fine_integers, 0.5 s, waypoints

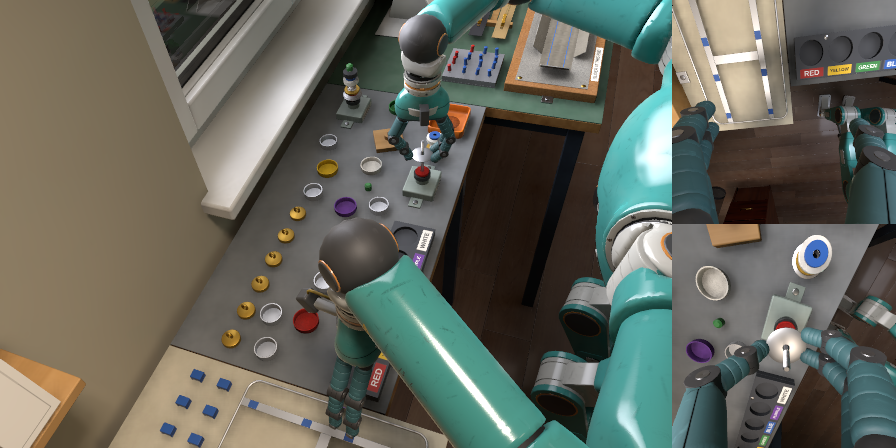R 474 10 93, 0 0 -100, -86 -50 0, 29, tips 0 -23 146, 12 24 147, -12 23 146. L 331 460 175, 0 0 -100, 0 -100 0, 126, tips 0 75 145, 12 -74 147, -12 -74 147. Base. Camera 154 717 834, 39 -51 -77, -86 -50 -11
47367,966,9295,-27201,15651,-23,2924,0,-2275,14552,1152,2415,14658,-1151,2303,14627,33085,45959,17518,-31415,8,1,12610,0,7514,14544,1152,-7407,14654,-1152,-7407,14654,0,0,0

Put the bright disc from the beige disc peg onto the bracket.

47385,965,5458,-27202,15655,-14,1479,0,-1619,14381,1151,1765,14459,-1151,1849,14516,33096,45956,17517,-31414,8,3,12610,0,7514,14545,1152,-7407,14654,-1152,-7407,14654,-1,-15,0
